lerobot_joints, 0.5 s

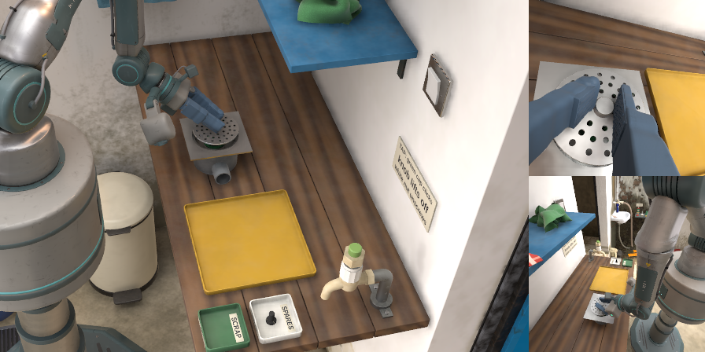R joints -36 53 130 -114 55 -3, 497 106 946, 67 -44 -59, -48 -87 11, 20. Torso joints 334. Camera -36 -1185 2176, 33 63 -71, 91 -42 5
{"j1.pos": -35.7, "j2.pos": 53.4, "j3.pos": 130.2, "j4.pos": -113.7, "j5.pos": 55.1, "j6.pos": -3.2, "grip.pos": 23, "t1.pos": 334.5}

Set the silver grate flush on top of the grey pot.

{"j1.pos": -35.9, "j2.pos": 54.9, "j3.pos": 129.7, "j4.pos": -114.2, "j5.pos": 55.5, "j6.pos": -2.0, "grip.pos": 0, "t1.pos": 334.5}
